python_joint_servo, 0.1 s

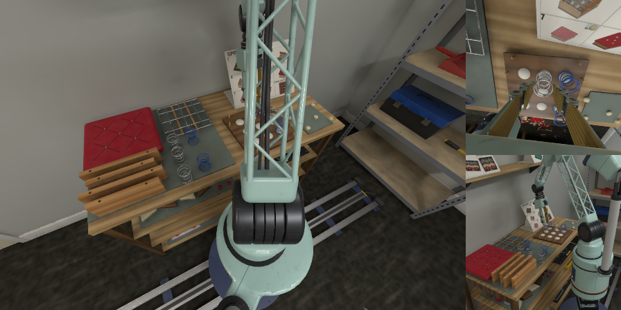R joints 58 33 113 -8 47 -20, 325 -538 127, -21 14 -97, -53 -85 -1, 52. Torso joints 108. Base. Head -58 54. Camera 19 148 687, 31 -50 -81, -85 -53 0
arm.servo_j([1.012, 0.568, 1.979, -0.140, 0.827, -0.344])
arm.gripper.move(0.052)
torso.move(0.108)
base.move(0.000, 0.000, 0.000)
head.move(-1.012, 0.944)

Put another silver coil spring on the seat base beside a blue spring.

arm.servo_j([1.011, 0.568, 1.984, -0.144, 0.816, -0.341])
arm.gripper.move(0.042)
